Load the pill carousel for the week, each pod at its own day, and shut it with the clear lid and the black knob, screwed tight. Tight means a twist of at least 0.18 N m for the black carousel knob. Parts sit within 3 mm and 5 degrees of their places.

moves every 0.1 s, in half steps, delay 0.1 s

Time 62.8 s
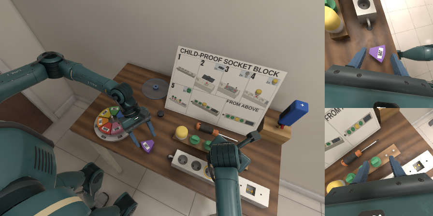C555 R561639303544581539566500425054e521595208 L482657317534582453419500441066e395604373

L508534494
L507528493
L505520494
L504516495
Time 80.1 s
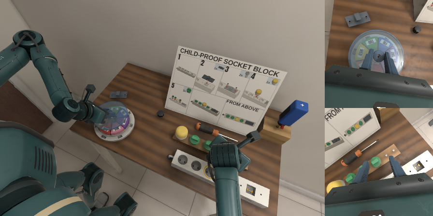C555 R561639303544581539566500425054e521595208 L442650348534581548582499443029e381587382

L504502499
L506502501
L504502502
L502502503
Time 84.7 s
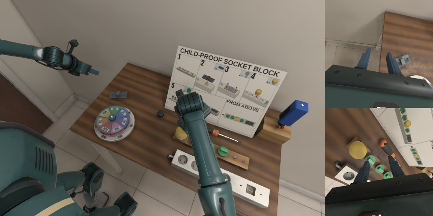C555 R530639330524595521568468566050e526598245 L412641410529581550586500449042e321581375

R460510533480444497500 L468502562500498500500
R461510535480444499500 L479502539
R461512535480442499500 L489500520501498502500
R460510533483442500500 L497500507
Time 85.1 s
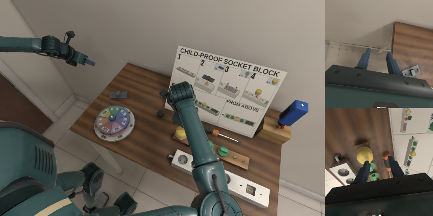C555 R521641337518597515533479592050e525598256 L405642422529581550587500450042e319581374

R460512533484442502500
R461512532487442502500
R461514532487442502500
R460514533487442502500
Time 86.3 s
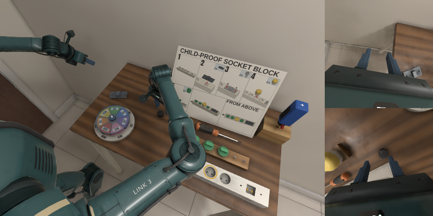C555 R498653356501600500424500566050e512599282 L405642423528581551587501451042e319581374

R497510502
hold
hold
hold
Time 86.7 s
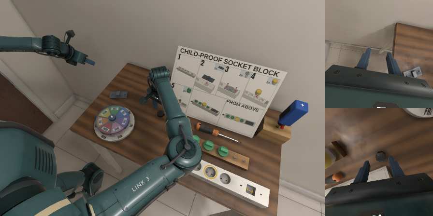C555 R496656357500600499421500561050e511600283 L405642423528581551587501451042e319581374

R500508503
R496518505500498500500
R495528506
R495534506501498502500
R497534502
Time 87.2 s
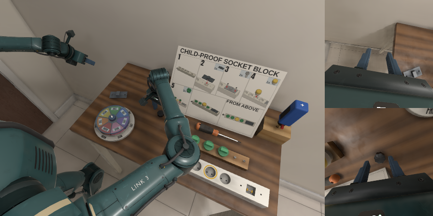C555 R496660358500600499420500560050e510603284 L405642423528581551587501451042e319581374

R500530500
R500524500
R500518500
R500508500
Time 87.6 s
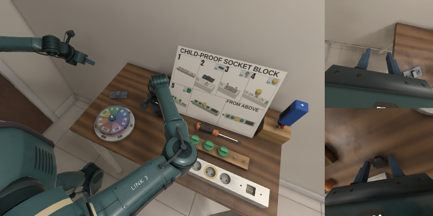C555 R495666358499600500420499560050e509605284 L405642423528581551587501451042e319581374

R500502500
R500500500502500499479
hold
hold
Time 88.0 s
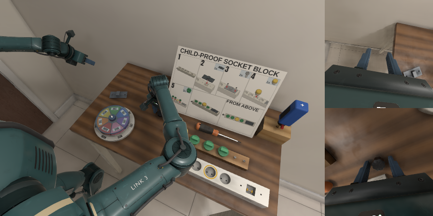C555 R495667359500600500420500560040e509605284 L405642423528581551587501451042e319581374

hold
hold
hold
R498494501500500500497
R496486501500498500500
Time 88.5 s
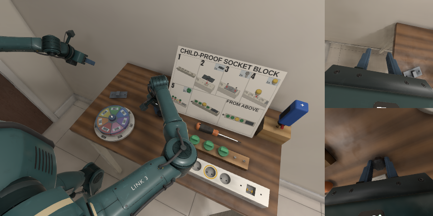C555 R495666359500600500420500560031e509605284 L405642423528581551587501451042e319581374

R480472497500492500500
R465462493498486501500
R440458488498478501500
R420458483500470500500
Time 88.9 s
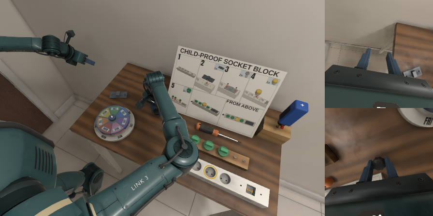C555 R488659357499600500414499551031e510602284 L405642423528581551587501451042e319581374

R406458481500464500500
R403462480498462501500
R402466479498462501500
R402468479498462501500
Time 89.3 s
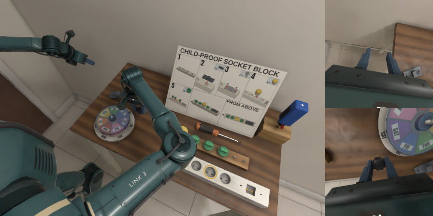C555 R467651353500600500403500526031e507599288 L405642423528581551587501451042e319581374

R400472480498462501500
R400476480500464500500
R414486482500468500500
R435494484498474501500
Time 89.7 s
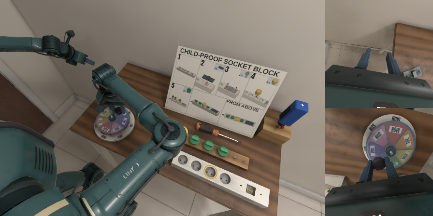C555 R447646348500600500400500499031e501597295 L405642423528581551587501451042e319581374

R460502492498484501500
R480504497
R494504499501498502500
hold
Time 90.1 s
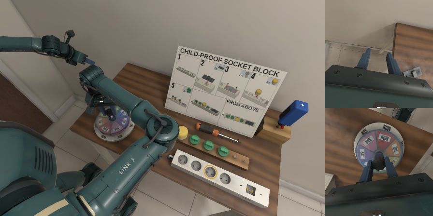C555 R442646347500600500400500492031e498598297 L405642423528581551587501451042e319581374

hold
hold
R500500500500500500490
R500502500
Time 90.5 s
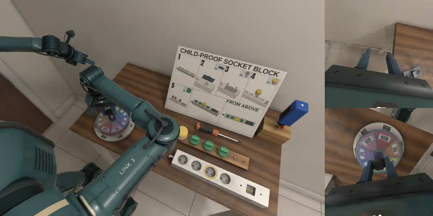C555 R442646347500600500400500492031e499598297 L405642423528581551587501451042e319581374

R503504500
R503506500
R500510500
R499512498
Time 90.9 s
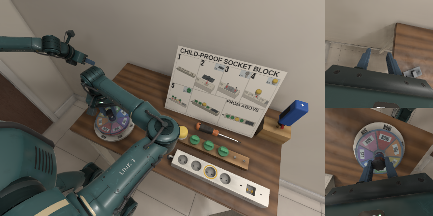C555 R442647347500600500400500492031e499598297 L405642423528581551587501451042e319581374

R500512500
R500510500
R500514500
R500498500
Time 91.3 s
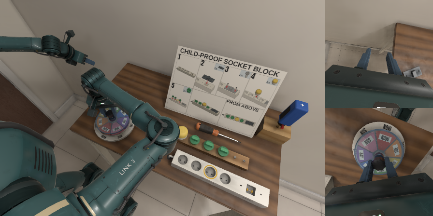C555 R442650347500600500400500492031e499600297 L405642423528581551587501451042e319581374

hold
hold
hold
hold
hold
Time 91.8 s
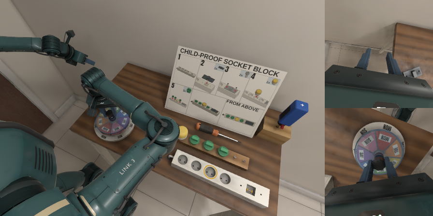C555 R442648347500600500400500492031e498599297 L405642423528581551587501451042e319581374

hold
R500496500
hold
R502502499
R502508499
R500510500
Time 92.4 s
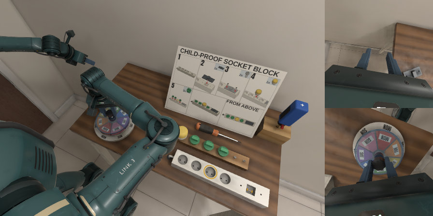C555 R442648347500600500400500492031e499599297 L405642423528581551587501451042e319581374

R500510500
R500512500
R502508499
hold
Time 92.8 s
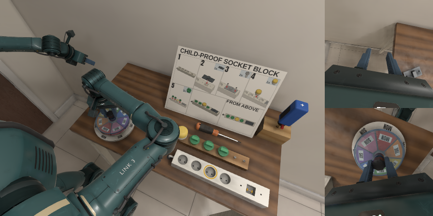C555 R442650347500600500400500492031e499600297 L405642423528581551587501451042e319581374

R500502500
hold
hold
hold
R500502497500544500500
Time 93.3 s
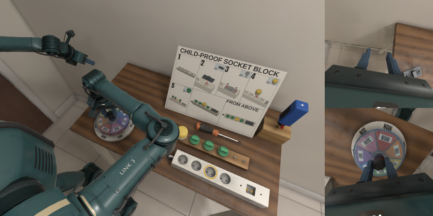C555 R442651347500600500400500492031e498600297 L405642423528581551587501451042e319581374

R499502498500590500500
R499502498499608498500
R499502498499610498500
R499502498500608500500
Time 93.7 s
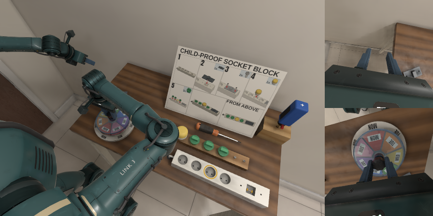C555 R442651347500600500419500559031e498602296 L405642423528581551587501451042e319581374

R500502500500608500500
R498502501499608498500e491520501
R498502501500610500500
R498502501500608500500
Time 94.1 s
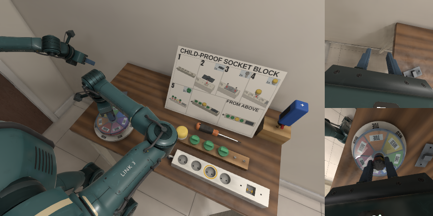C555 R442651347500600500487500599031e497606296 L405642422528581551587501451042e319582374

R498502501500606500500
R498502501500608500500
R498502501500608500500e497504500
R498502501500610500500
